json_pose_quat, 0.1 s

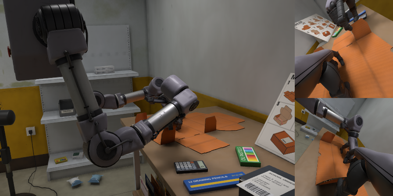R 440 -116 69, 8 13 -99, 54 83 15, 30, tips 18 16 109, 24 80 112, 5 44 75, -11 40 67, -27 37 60. L 528 7 3, 1 -1 -100, -28 96 -1, 32, tips 15 -15 110, 24 -79 112, 5 -44 75, -11 -40 66, -27 -37 60. Base. Camera -65 -916 387, 44 87 -21, 89 -46 -5
{"right": {"position": [0.440, -0.116, 0.069], "rotation": [0.020, 0.283, 0.956, 0.073], "gripper": 0.030, "thumb": [0.018, 0.016, 0.109], "index": [0.024, 0.080, 0.112], "middle": [0.005, 0.044, 0.075], "ring": [-0.011, 0.040, 0.067], "little": [-0.027, 0.037, 0.060]}, "left": {"position": [0.528, 0.007, 0.003], "rotation": [0.002, -0.140, 0.990, -0.005], "gripper": 0.032, "thumb": [0.015, -0.015, 0.110], "index": [0.024, -0.079, 0.112], "middle": [0.005, -0.044, 0.075], "ring": [-0.011, -0.040, 0.066], "little": [-0.027, -0.037, 0.060]}, "base": [0.000, 0.000, 0.000]}

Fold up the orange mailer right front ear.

{"right": {"position": [0.437, -0.087, 0.063], "rotation": [0.021, 0.273, 0.959, 0.074], "gripper": 0.029, "thumb": [0.018, 0.017, 0.110], "index": [0.023, 0.080, 0.112], "little": [-0.027, 0.038, 0.060]}, "left": {"position": [0.522, 0.008, -0.010], "rotation": [0.000, -0.141, 0.990, 0.000], "gripper": 0.033, "thumb": [0.015, -0.015, 0.111], "index": [0.024, -0.083, 0.115], "middle": [0.005, -0.043, 0.075], "ring": [-0.011, -0.040, 0.065], "little": [-0.027, -0.038, 0.060]}}
